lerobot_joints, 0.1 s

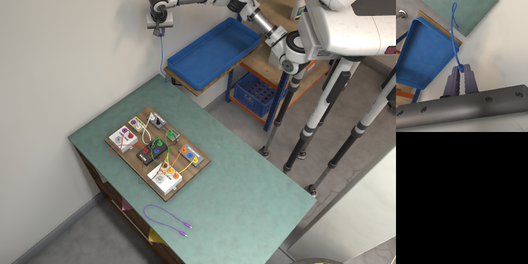R joints 49 114 -89 69 -84 104 -75, 827 -179 357, 3 -28 -96, 100 9 0, 11. Torso joints 689. Base. Camera 741 1018 1385, -5 -54 -84, -100 5 2
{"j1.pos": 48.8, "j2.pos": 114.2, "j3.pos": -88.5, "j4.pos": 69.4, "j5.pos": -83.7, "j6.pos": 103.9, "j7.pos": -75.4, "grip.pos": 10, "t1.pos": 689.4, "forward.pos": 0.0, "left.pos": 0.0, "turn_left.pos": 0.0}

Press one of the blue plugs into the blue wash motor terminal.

{"j1.pos": 47.3, "j2.pos": 116.0, "j3.pos": -87.1, "j4.pos": 63.0, "j5.pos": -81.0, "j6.pos": 107.3, "j7.pos": -75.9, "grip.pos": 0, "t1.pos": 689.4, "forward.pos": 0.0, "left.pos": -0.1, "turn_left.pos": 0.0}
